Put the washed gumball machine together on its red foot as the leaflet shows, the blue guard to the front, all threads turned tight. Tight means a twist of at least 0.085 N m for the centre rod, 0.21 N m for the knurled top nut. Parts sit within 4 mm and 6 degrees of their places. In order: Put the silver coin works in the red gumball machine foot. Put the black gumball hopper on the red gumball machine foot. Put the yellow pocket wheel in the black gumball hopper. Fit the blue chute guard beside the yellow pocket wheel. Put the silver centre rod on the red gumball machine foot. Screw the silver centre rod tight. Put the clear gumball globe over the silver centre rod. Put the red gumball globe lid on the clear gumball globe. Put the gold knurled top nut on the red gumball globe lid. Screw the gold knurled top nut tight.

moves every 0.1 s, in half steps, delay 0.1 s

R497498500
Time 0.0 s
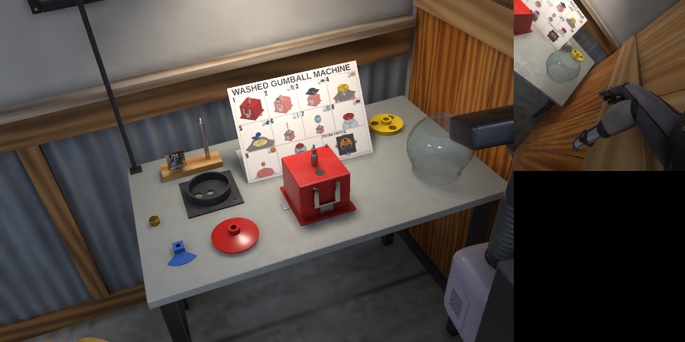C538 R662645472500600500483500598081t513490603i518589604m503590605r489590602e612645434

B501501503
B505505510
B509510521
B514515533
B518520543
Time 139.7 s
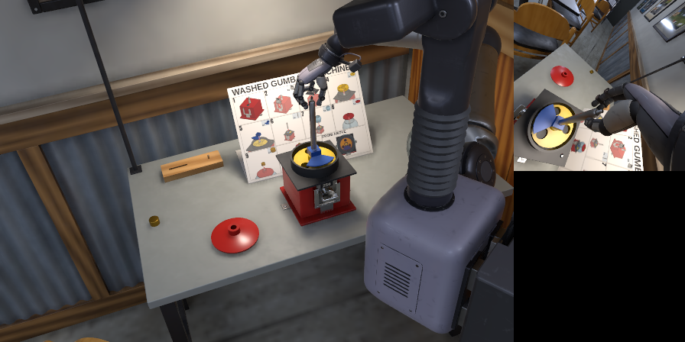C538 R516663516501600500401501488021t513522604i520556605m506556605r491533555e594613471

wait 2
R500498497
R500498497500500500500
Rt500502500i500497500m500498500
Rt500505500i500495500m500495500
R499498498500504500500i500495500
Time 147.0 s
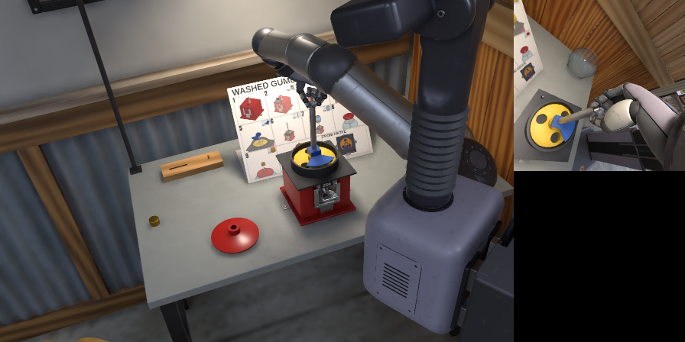C538 R516663515500600500600500492004t509532603i520551605m505545602r491536547e523606448

Ri497487495
hold
Rt512519492
hold
Rt507510497i499493498m500499500
R504496502t500500499i501500500m500499500
R504496505500498500500t500499500i500501500m500502500
R504496505t500498500i500503500m500503500
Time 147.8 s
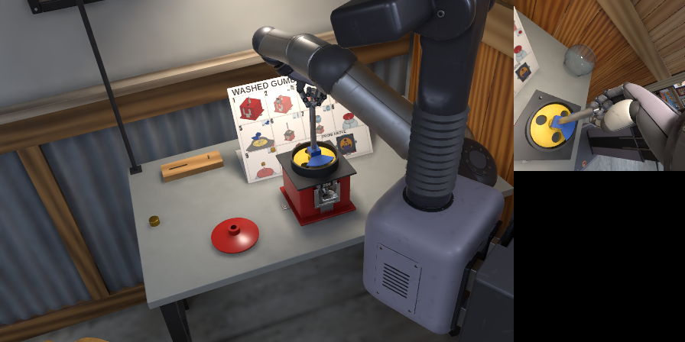C538 R516662516500600500599500487005t508530603i521551605m505545603r491536547e523607449

R504496505t501497500i500504500m500505500
R502496503t503495500i500504500m500507501r500499502
R501498502500498500500t505494501m500508502r500499504
R500498500500496500500t506495501i499501500m501507502r500499504
R500498497500490500500m501504501r500499505
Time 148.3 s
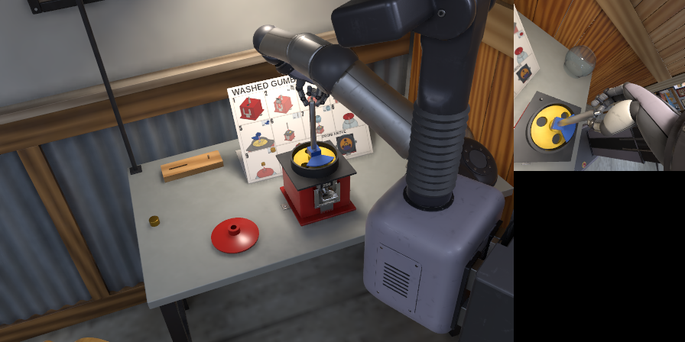C538 R517662517500600500599500488019t510524604i521556605m505554604r491535549e523607450

R499498496500482500500t502499501m500501501r500499504
R499498496500468500500r500499504
R499496496500452500500t500501500
R500496497500428500500
R499496496500404500500e515436435
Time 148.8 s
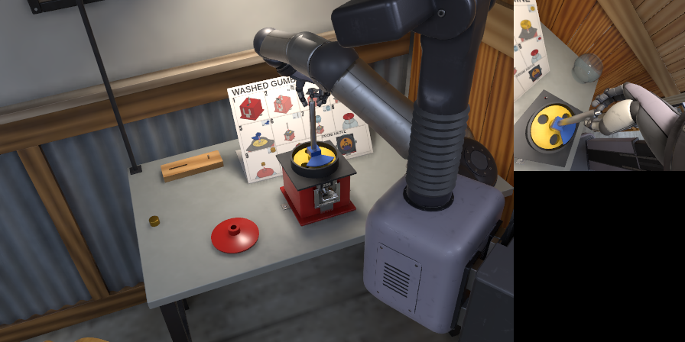C538 R517662517500600500600500509021t513522605i520556605m505556605r491534555e523605446

R499498496500384500500
R499496496500376500500
R501496494501386502500
R499496496503408500500
R498498497501438502500
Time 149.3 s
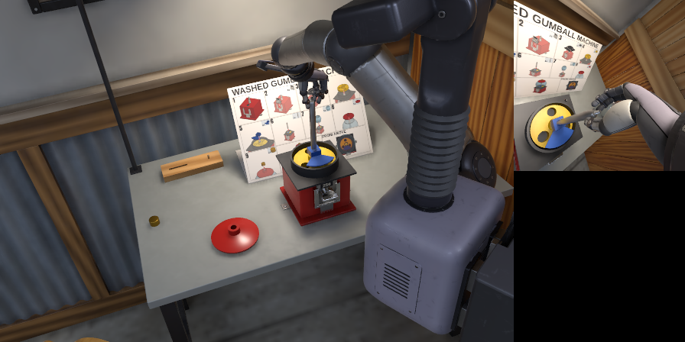C538 R517662516500600500563500578021t513523604i520556605m505556605r491534555e529590434

R499500498500468500500
R499500498500488500500
hold
hold
hold
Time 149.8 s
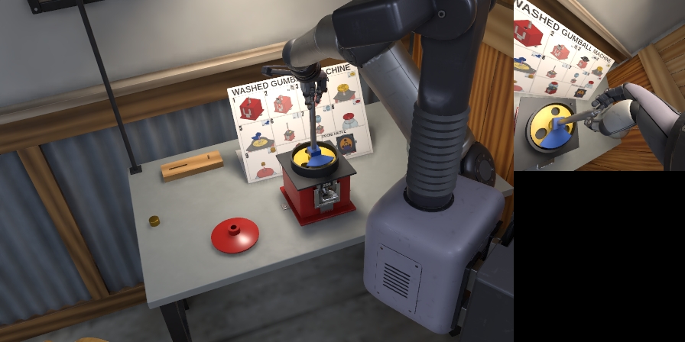C538 R517662516500600500545500589021t513522604i520556605m505556605r491534555e533586432

R499498498500502500500t500504500i500496500m500496500
R499498498500504500500m500495500
R498498497500508500500t500504500i500495500m500495500
R498498497500512500500t499504500i500495500m500495500
R498498497500526500500t499504500i500495500m500495500
R499500498500544500500t500501500i500499500m500499500
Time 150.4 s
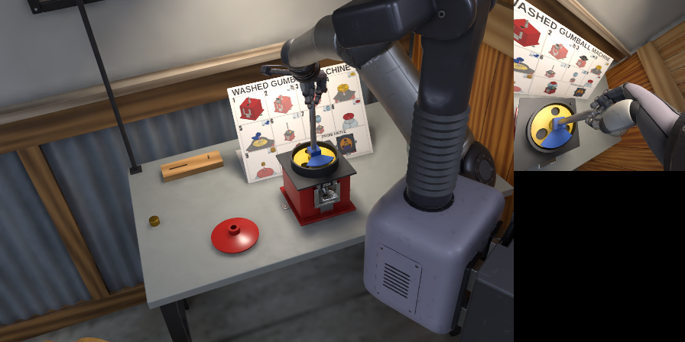C538 R516662516500600500549500587012t513526604i520551605m505551606r491534555e532587432

R499500498500568500500t501505498i499498499m500497498
R499500498500588500500t502511496i499496498m500495497r500500498e458550533
R499498498500600500500t502514495i499494497m500493496
R499498498500602500500m500494497r500500498
R502498499500588500500t504513496i499494498m500492497r500500498
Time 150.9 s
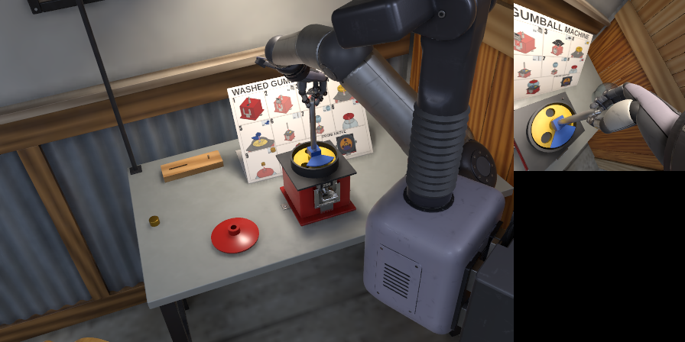C538 R516662516500600500584500554009t511528604i520550605m505550605r491534554e525595436

R500498497500568500500r500500498
R502498496500542500500t508513497r500500498
R500498497t508513496m499492496r500500498
hold
Rt509513496r500501498
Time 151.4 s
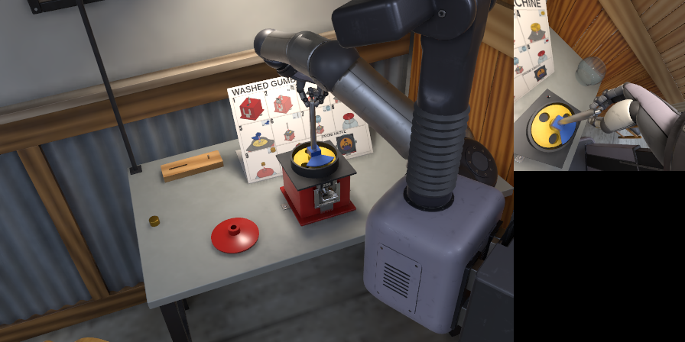C538 R516662516500600500599500511008t509529604i520549605m506550606r491534551e522603445

hold
hold
R500498497500498500500t504507498i499497499m500496498
R500498497502494499500t499500500i500499500m500500501r500499501
R500498497500486497500t499499500i500502500m500502500
R502500496500478497500t500497500i500503500m500503500
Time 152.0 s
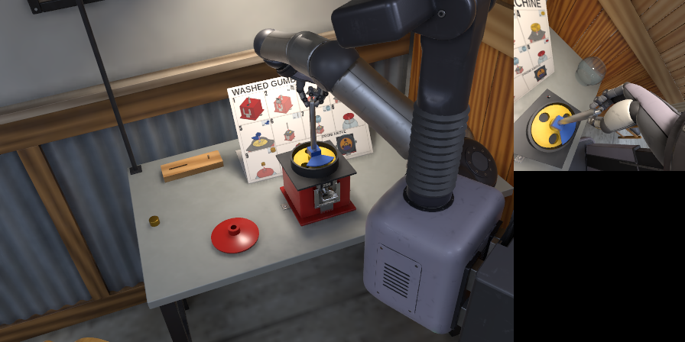C538 R516662516500600500599500513010t509528604i521549605m505550606r491535549e522603445

R500500497500460500500t500497500i500504500m500504500
R500498497500444500500t500496500i500504500m500504500
R500496497500426500500
R501496494500412500500t501498500m500502500r500500502e529444452
R499498496500404500500t502499500i500502500r500500503
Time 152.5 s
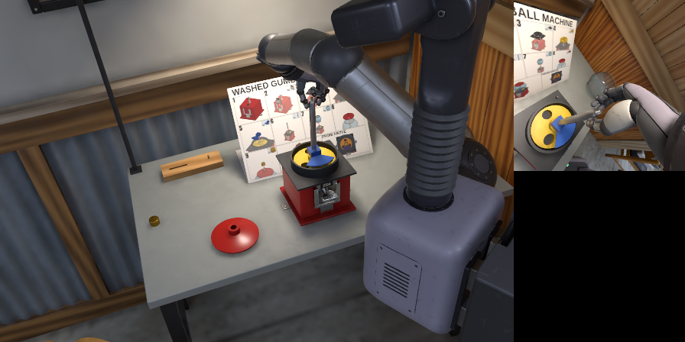C538 R516662516501600500588500547019t509523604i521554605m505555606r491534550e523598438

R499498496500404500500t503499500i499501500r500500504
R500498497500416500500r500500503
R500498497500434500500i499501500r500500503
R499498498501458502500t501500500
hold
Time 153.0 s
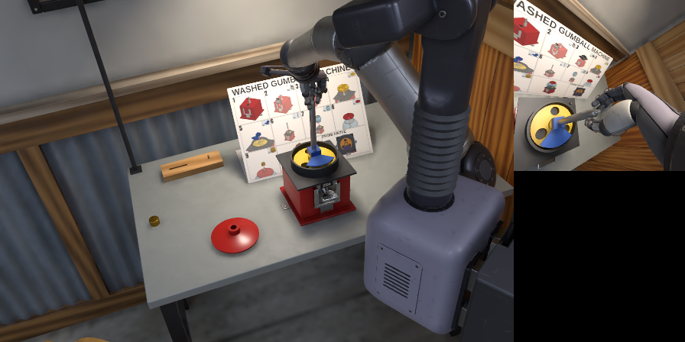C538 R517662516501600500545500589021t512522604i520556605m505556606r491534555e532587432

hold
R498498497500500500500
hold
R500498497
Rt500505500i500496500m500494499
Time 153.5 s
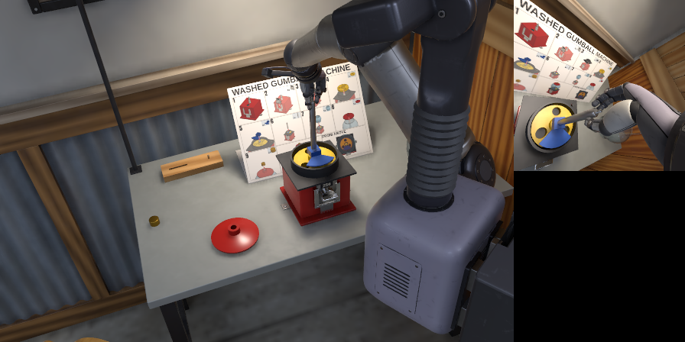C538 R516662516500600500540500591021t512522604i520556605m505556606r491534556e534586431

R500498497500502500500
hold
R499498498500504500500t500504500i500496500m500495500
R499498498500504500500t500504500i500496500m500501500
R499498498500504500500t500499500
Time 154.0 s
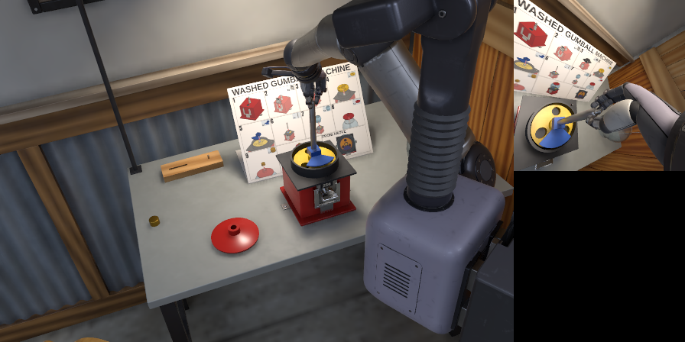C538 R516662516500600500542500591012t512527605i520552605m505550605r491534556e534586431

R499500496500506500500t500504499i500499500m500497499
R500500497500508500500t501512496i499496498m500492497r500500498
R500500497500516500500t502515495i499495498
R499498498500524500500t502515495i499493498m500493497r500500497
R499498498500538500500t502516495i499493498m500492497
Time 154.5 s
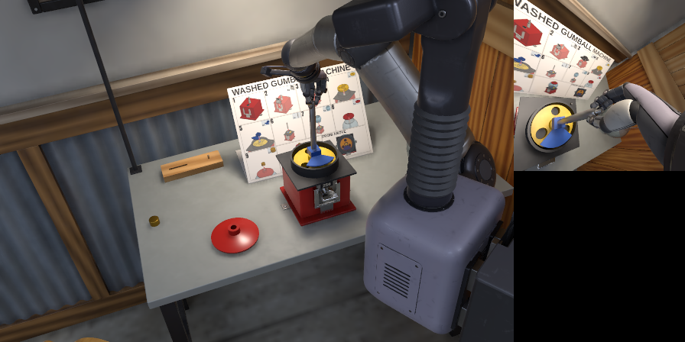C538 R517662516500600500548500588009t512529604i520551605m505549605r491534554e533587431

R499498498500552500500r500500498
R500498497500562500500r500500498
R500498497500568500500t504516494m499491496r500500498e470538526
R502498496500572500500
R502498496500572500500t506515494r500501498
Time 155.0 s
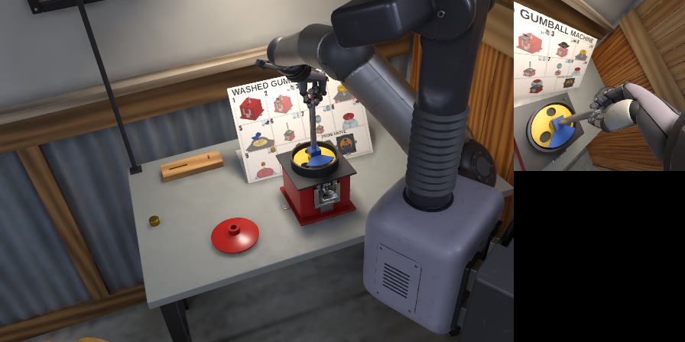C538 R516662516500600500578500562008t509529604i520550605m506550606r491534551e526593434

R500498497500572500500
R502498499500572500500t508516494i498492497r500501498
R502498499502566499500t508518493i498490496m500493496r500501498
R500498500502554499500t509519492i497488495m500493496
R501498502500536500500t510521491r500501498
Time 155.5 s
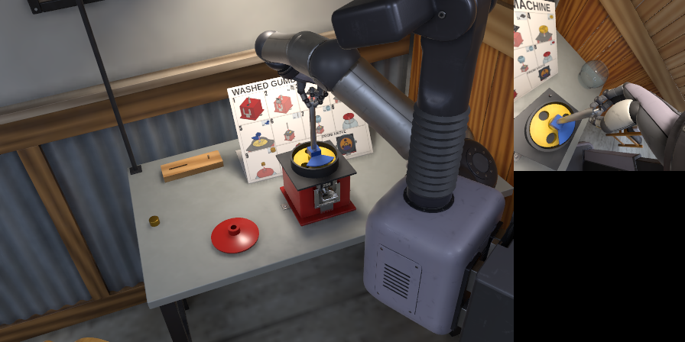C538 R517662515500600500599500516004t509531603i520550605m505545603r491535548e522602442

R501498502500520500500i497488495
Ri498487495m499497499
hold
Rt512519491
hold
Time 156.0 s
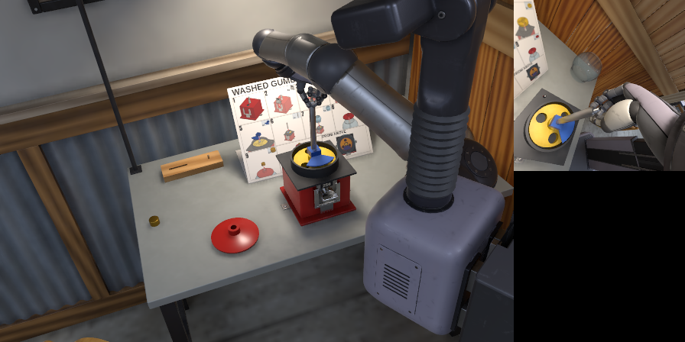C538 R516662515501600500600499503002t509532603i520551605m504542602r491536547e522605446

Rt509515494i498490496m500499500
R502496506t503505499i499496499m501500500
R502496506501498502500t500499500i500501500m500501500
R503496508t500498500i500502500m500502500
R502496509502498503500t501497500i500503500m500504500
Rt501496500i500504500m500505500
R502496506501498502500t503494501i500504500m500512502r500499504
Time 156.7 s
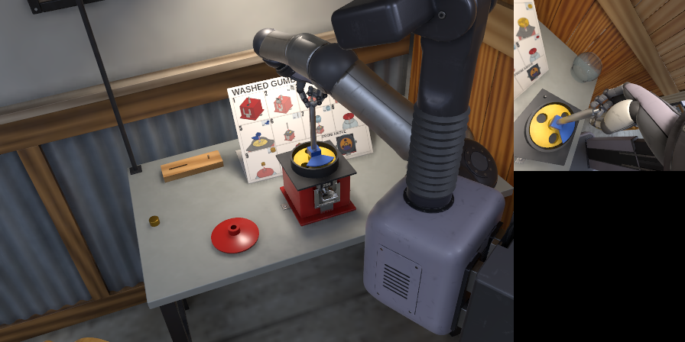C538 R516662516500600500600500503007t507529603i520553605m504543602r491536547e522605446

R503496508501496502500t504495501i500502500m501514503
R501498504500492500500m501513503r500500505
R499498498500486500500m501505501r500499505
R498498494500476500500m500500501
R501498494500460500500m500497500r500499503
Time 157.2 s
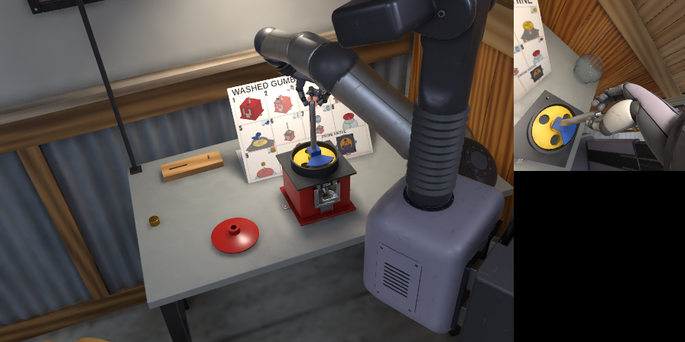C538 R517662517499600500600501507022t512523604i520556605m505559605r491535552e523604446

R500498497500442500500r500499502
R500496497502418499500
R499496496503400500500e530434441
R501496494503386500500
R501496494502384499500
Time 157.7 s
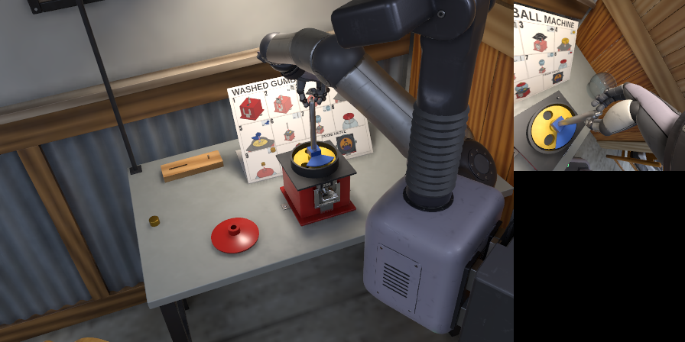C538 R517662517499600500587500550021t512523604i520556605m505556605r491534555e524596437

R499498496502402499500
R498498497500426500500
R496500498500456500500
R497498500
hold
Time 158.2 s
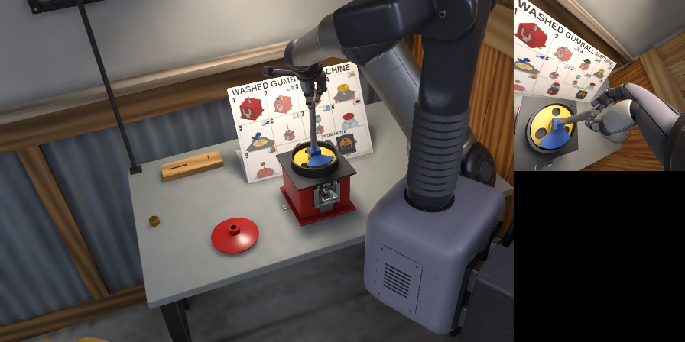C538 R517662516500600500538500592021t512523604i520556605m505556605r491534555e535585432

hold
R500498497
hold
Rt501504500i500495500m500495500
R500498497500502500500
R499498496500506500500i500495500m500495500
R499500496500510500500t500504500i500495500m500495500
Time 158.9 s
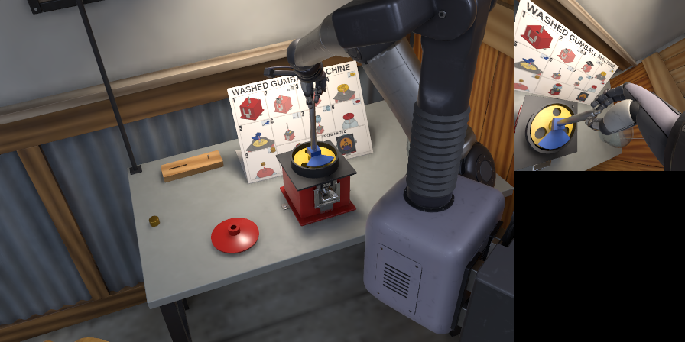C538 R517662516500600500536500593015t512525604i520553605m505553605r491534555e535585432

R499500496500520500500t500499500i500495500m500495500
R500500497500534500500m500499500
R500500497500556500500t501505499i499498499m500498499
R499500496500578500500t501512497i498497498m500496497r500500498
R499498496500594500500t501513496i498495497m500495497
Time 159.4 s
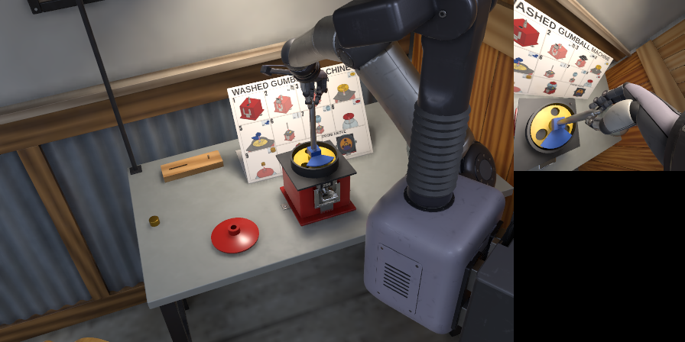C538 R517662516500600500552500585011t512525604i521549606m505550606r491534555e531588431

R499498498500602500500t501509497i499495498m500496498r500500497
R500498500500596500500t503507498e472556552
R500498497500580500500r500500498
R502498496500556500500t506509498m499495498r500500498
R502498496500530500500r500500498
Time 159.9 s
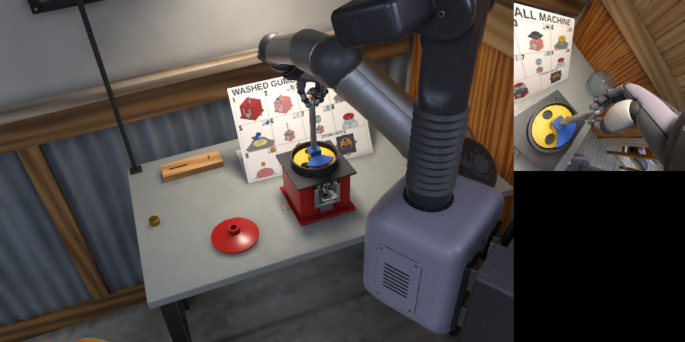C538 R516662516499600500594501534009t509528604i520548605m506550605r491534552e523599440

R500498497t506510497r500500498
Rt507511496i498494498m500494497r500501498
Rt507512496r500501498
Rr500501498
hold
Rr500501499
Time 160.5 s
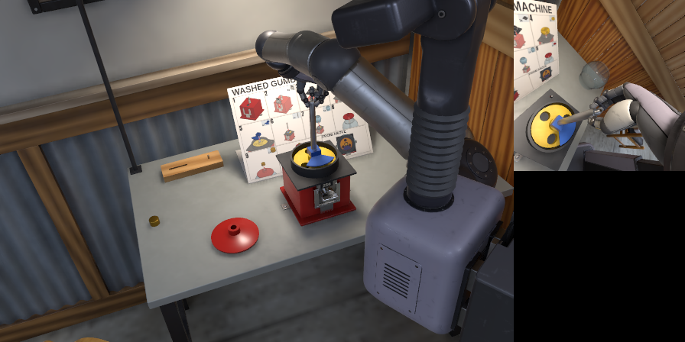C538 R517662516499600500598501521008t510528604i520549605m505548605r491535548e522601442

R500498500
hold
Rt508512497r500501499
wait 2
R500498500500498500500t504506498i499496499m500497499
R500498503500494500500t500500499i500499500m500499500r500499501
R500498503502486499500t500499500i500502500m500502500
R498498501502478499500t500498500i500503500m500503500
R497498500502460499500t501497500i500505500m500504500
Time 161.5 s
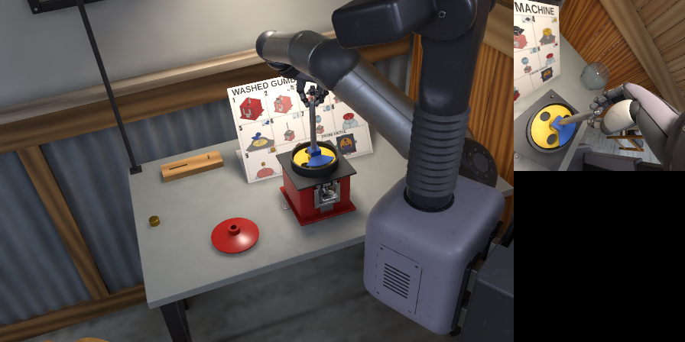C538 R517662517500600500597500524011t509526604i520549605m505549605r491536547e523601442

R499498498499442498500m500503500
R500498497499412498500e539440462
R502498496500392500500i500502500m500503500r500500502
R501498494500398500500t502500500i500502500r500499504
R499498493500420500500r500499505
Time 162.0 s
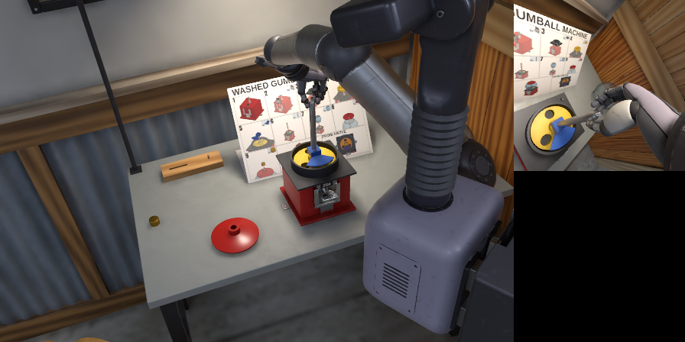C538 R517662517500600500575500566018t510523604i520554605m505554605r491535548e527592435

R496498495500454500500
Rt501500501r500499503
Rr500500503
Rm500501500
hold
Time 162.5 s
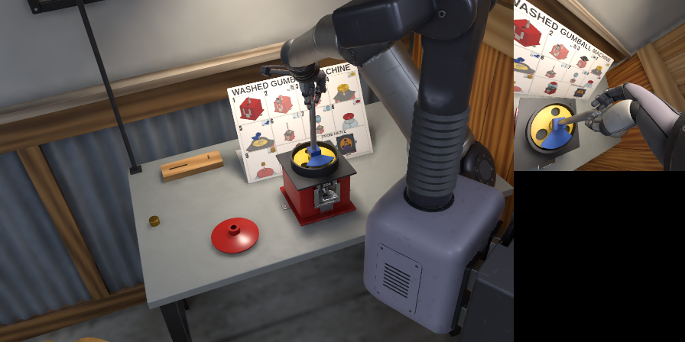C538 R516662517500600500547500588020t512523604i520556605m505556605r491534554e533586432

hold
Rt501506500i500495500m500495500
Rm500495500
R500498497501502502500t500506500i500495500
R500498497501504502500t500501500i500495500m500495500
Ri500495500m500495500
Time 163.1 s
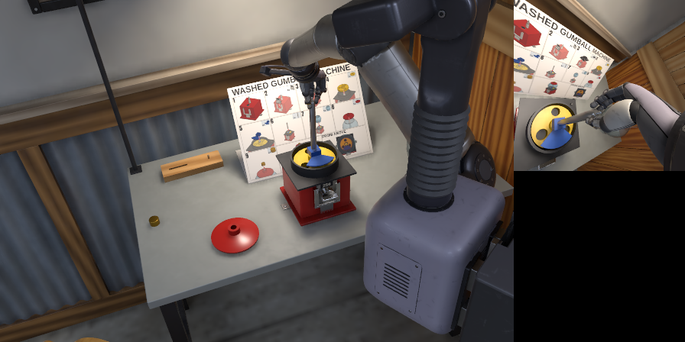C538 R516662516500600500547500588013t512527605i520551605m505552605r491534555e533586432

R500498497500506500500i500494500m499500500
R500498497500508500500t500504499i499499500m500499500
R499498496500512500500t501514496i498496498m500495498r500500499e497504505
R500500497500518500500t502521493i498493497m500491496r500500497
R500500497500528500500i498492496
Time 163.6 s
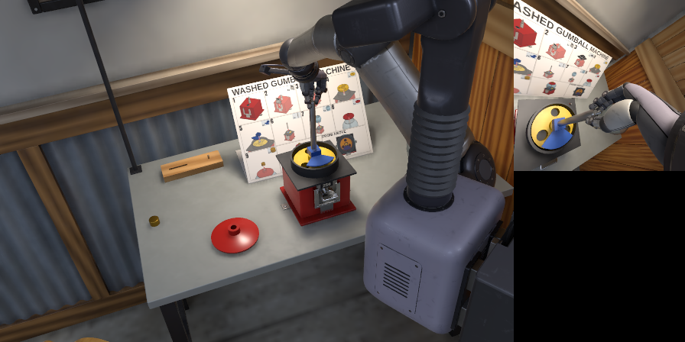C538 R516662516500600500552500586010t512527605i520548606m505551606r491534555e533587432

R502498499500544500500i498491496m499490495
R502498499500558500500t503519493r500500498
R502498499500568500500t504522492i498490497m499489495r500500498
R503498498500572500500t506523490i498490496m499488494r500500498
R505498496500572500500t507525490r500500498
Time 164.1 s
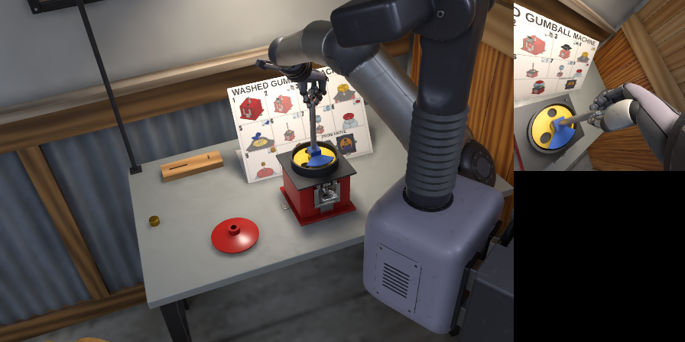C538 R516662517499600500576500565008t509529605i520547605m505550605r491534551e528592435

R505498496500572500500t508525489m500487494r500501498
R505498496500572500500t510524489r500501498
R505498496500570500500r500501498
R505498496500560500500t512524490m498486493r500501498
R506498495500548500500
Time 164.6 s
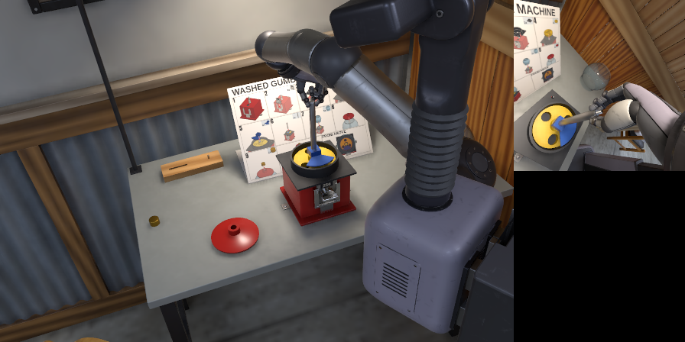C538 R516662517500600500598500518006t507530604i520545604m507551606r491535548e523601443

R505496493500530500500t514524490m498485492
hold
R503496495t516524490
hold
Rt517525489
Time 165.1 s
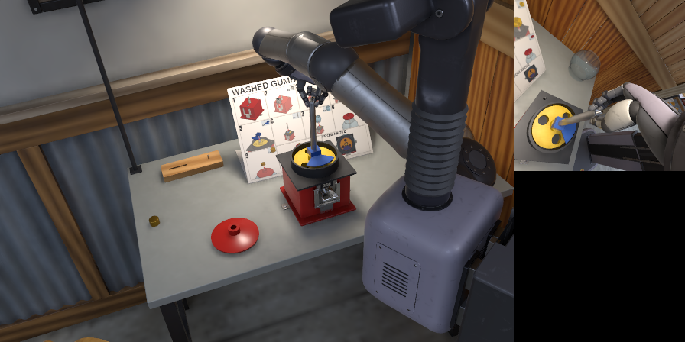C538 R516662517500600500600500497005t506530604i520545604m506550605r491536547e523605448

hold
R503496495500508500500
R505496496500520500500t518525488i497491496m498485492
R505498496500532500500
R505496496500536500500
R505496496500530500500
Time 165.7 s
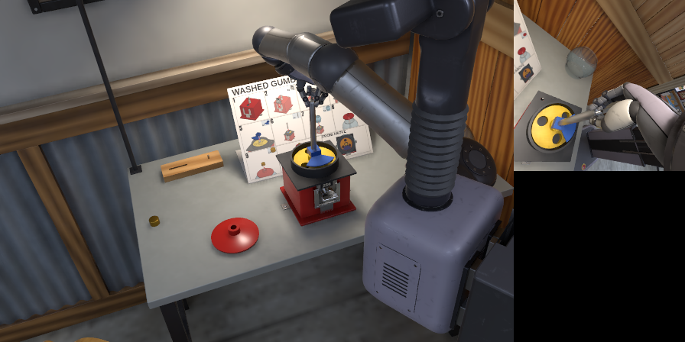C538 R516662517500600500599500488006t507530604i521545604m507550605r491536547e523607450

R503496498501520502500
Rm496484491
hold
R503498498500500500500
Ri497489495m498485492
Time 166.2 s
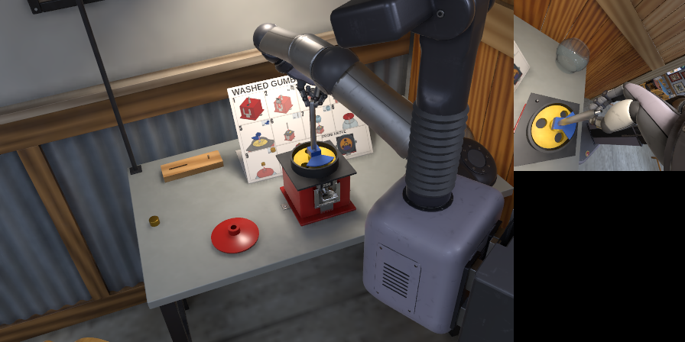C538 R517662516500600501597500474006t507529604i520546605m506549605r491536547e524610453

Rt513520493i498492497m499489495
R503496498t505507499i499497499m499496499
Rt499499500i499500500m498501500
R503494500t499498499i500501499m500503500
Rt500497499i500503499m500505500
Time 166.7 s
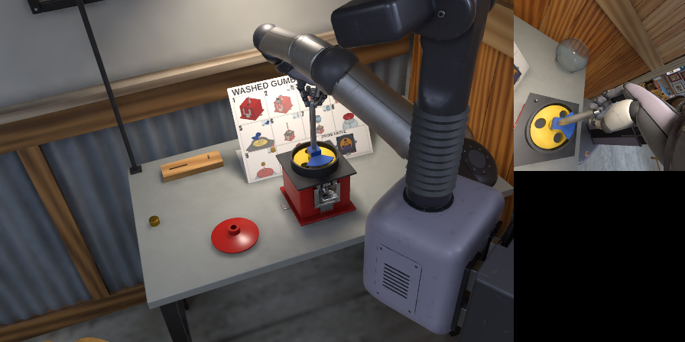C538 R517662516500600500597500474008t507528604i521548605m506548605r491536547e524610453

R502492499t501497500i500504500m500506500
R500492497t504489500i500513500m500512500r500499504
R500482497t506480500i500520501m500519500r500498505
R500468497t505482500i499520500m500517500r500498506
R500442497t503489500m499511500r500499504
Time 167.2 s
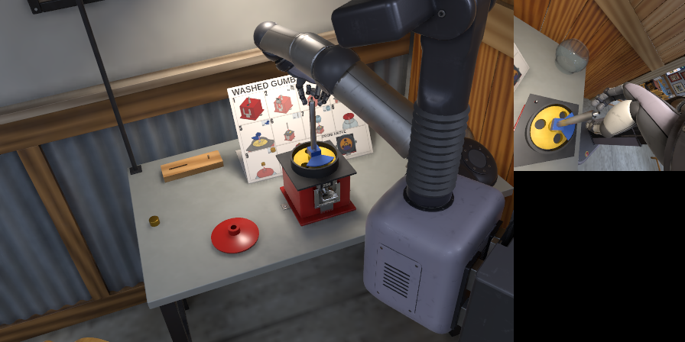C538 R517661516500600500597500474031t509517604i521559605m506561605r491535550e525610453

R506426498500496500500r500500503
R537434504500494500500r500500502
R572458514500490500500
R607494520500486500500
R624522525500484500500
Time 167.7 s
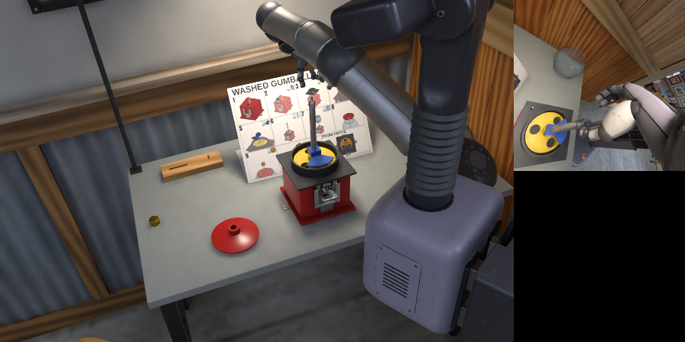C538 R522649518500600500597500477054t512506604i520573605m505572605r491534555e528605453

R631542524500482500500r500500501e541456494
R629550526500480500500e545466503
R629554526500478500500
R627556525500478500500
R627558525502478499500
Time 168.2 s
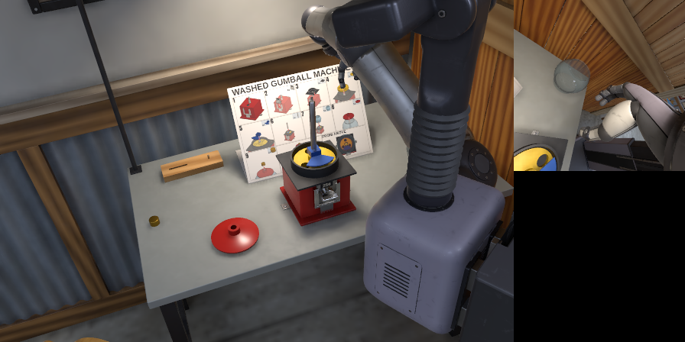C538 R548657524499600500600501490054t512506604i520573605m505572605r491534556e536596452

R625560524502478499500
R623566523502480499500
R618572521500480500500
R611582522500482500500
R599588519500482500500
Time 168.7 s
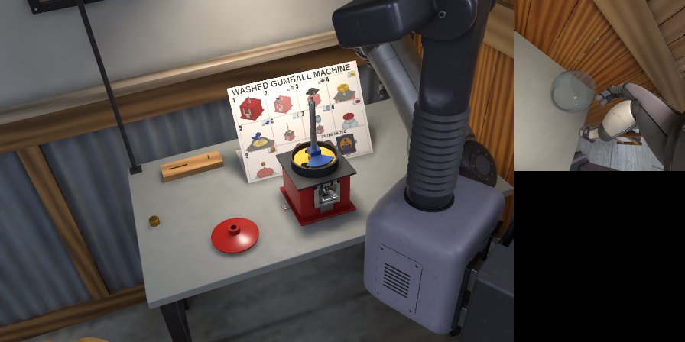C538 R575671529499600500600501506054t512506604i520573605m505572605r491534556e546596458

R581590515502486499500
R561586510502488499500e528540542
R539576505502492499500e519538534
R521562501502494499500
R507538499
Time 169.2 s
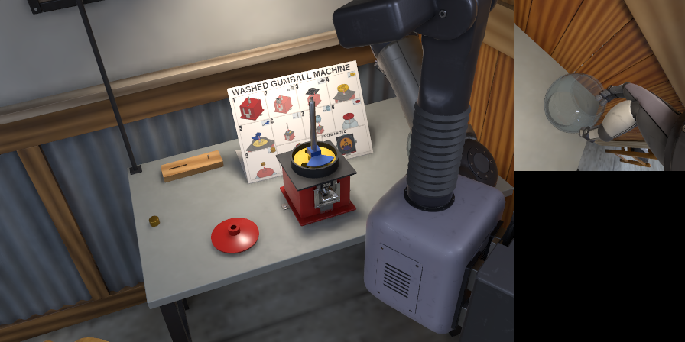C538 R591689533500600499599501516054t512506604i520573605m505572605r491534556e553603467

R502518499
hold
hold
hold
R499510498t500506500i500494500m500495500
R497524500
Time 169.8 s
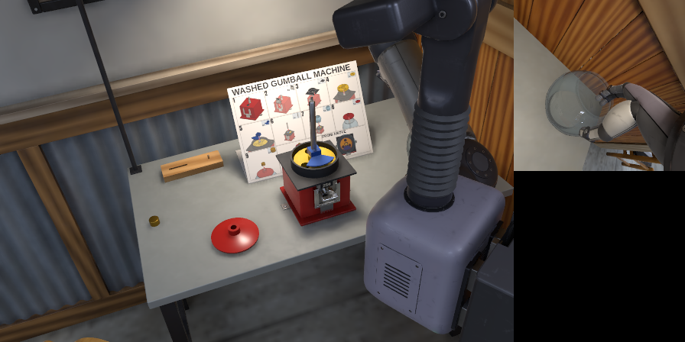C538 R592695533500600500598500517054t512506604i520573605m505572605r491534556e553606469

R497534500m500495500
R497536500t500505500i500495500m500495500
R499534498t500504500i500495500m500495500
R498530497t500504500m500495500
R499524496t500504500i500496500m500496500
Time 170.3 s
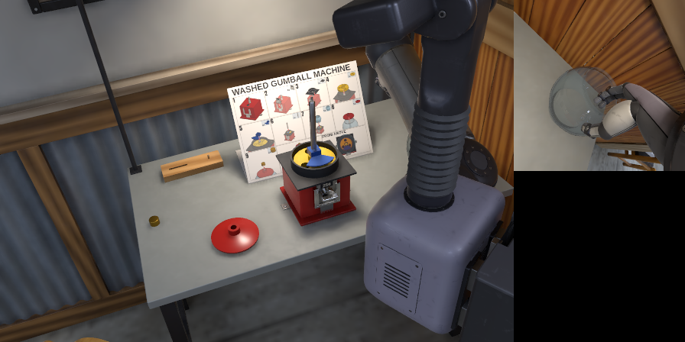C538 R592701533500600500598500517039t512513604i520565605m505565605r491534556e552611471

R500520497t500504500i500496500m500496500
Rt500504500i500496500m500496500
Rt500504500i500496500m500496500
R499500498t500504500i500496500m500496500
Rt500504500i500496500m500496500
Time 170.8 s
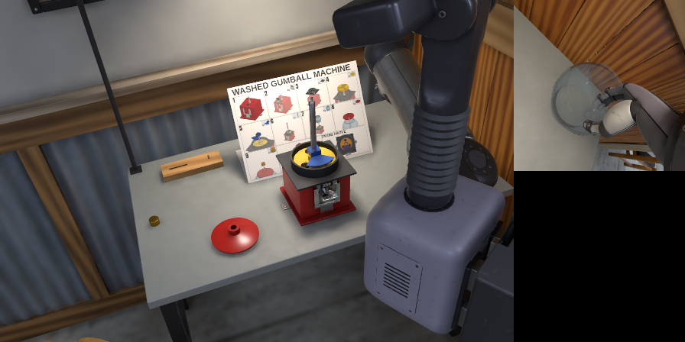C538 R592705533500600500598500517028t513519604i520559605m505559605r491534556e551613472

Rt500504500i500496500m500496500
Rt500504500i500496500m500496500
Rt500504500i500496500m500496500
Rt500504500i500496500m500496500
Rt500504500i500496500m500496500
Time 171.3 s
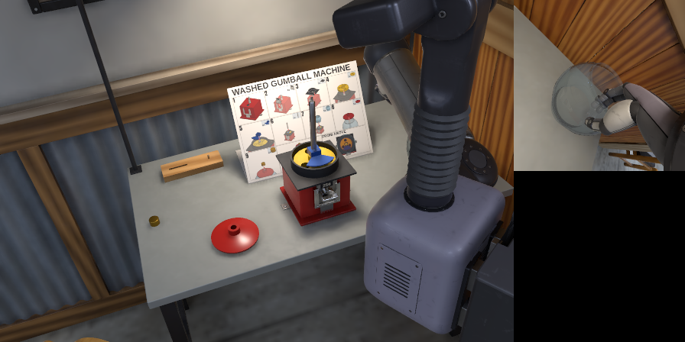C538 R592705533500600500598500517016t513524604i520553605m505553605r491534556e551613472

Rt500504500i500496500m500495500
Rt500504500i500496500m500501500
Rt500504500i500495500m500502500
Rt500504500i500498500
Rt500504500i500501500m500501500
